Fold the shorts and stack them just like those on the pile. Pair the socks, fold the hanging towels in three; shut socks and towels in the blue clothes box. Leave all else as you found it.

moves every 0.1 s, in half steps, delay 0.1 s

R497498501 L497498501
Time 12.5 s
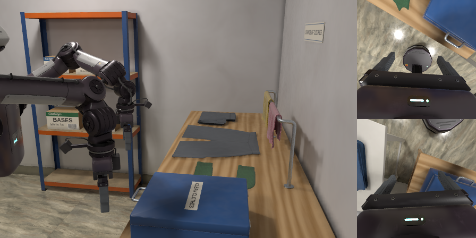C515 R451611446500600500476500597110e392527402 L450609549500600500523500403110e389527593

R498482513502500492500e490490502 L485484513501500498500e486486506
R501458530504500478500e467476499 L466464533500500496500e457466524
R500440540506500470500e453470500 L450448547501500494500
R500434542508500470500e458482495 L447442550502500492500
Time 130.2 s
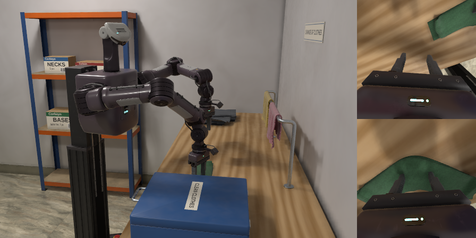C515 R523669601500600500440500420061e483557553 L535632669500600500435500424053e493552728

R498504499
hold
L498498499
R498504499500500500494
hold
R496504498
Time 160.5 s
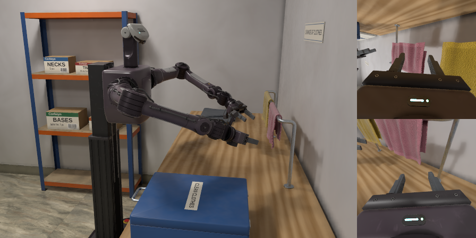C515 R580619593579537549553500415060e457565539 L597619682557537427579499561059e502564778

R499498502
R499498502 L499498502
R499498502
hold
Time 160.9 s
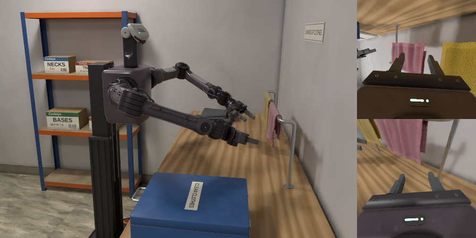C515 R581619594579537549553500415060e457565539 L597619682557537427579500561059e502564778

hold
R514504509502496496500 L511504492496504498500
R528510516506492492497 L523510485491508496497
R535516519506492492500 L529514481489510495500
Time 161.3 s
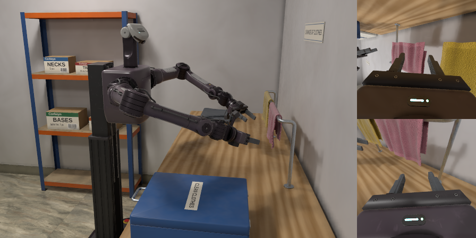C515 R583620595579535551555500416060e459565539 L598620681556535425580500560059e503564777

R536516517507492490500 L529512481490510493500
R532512518507490490500 L527508482490508493500
R529512518507490490500 L524508483490508493500
R532510518507492490500 L525508481490508493500
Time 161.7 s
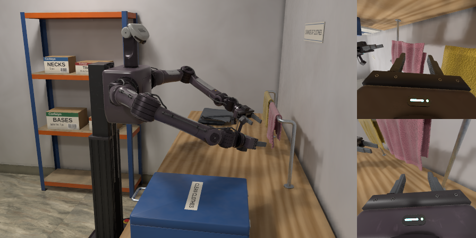C515 R591623599577527558560501420057e468570544 L606623677551527419584501554056e509569770

R532512518504494491500 L527510482492508494500
R527510518503496495500 L521508479
R522506519501498498497 L513504477498502499500
R518502518501500498497 L510504476
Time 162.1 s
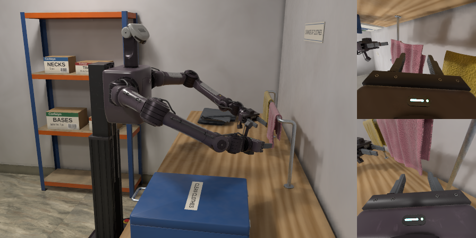C515 R598626603575521562564500423057e476576549 L611625672548521415587500549056e515575763

R518502518500500500497 L510504476
R520504519500500500497 L512504475
R520504519 L512504475
R520506519 L511504477
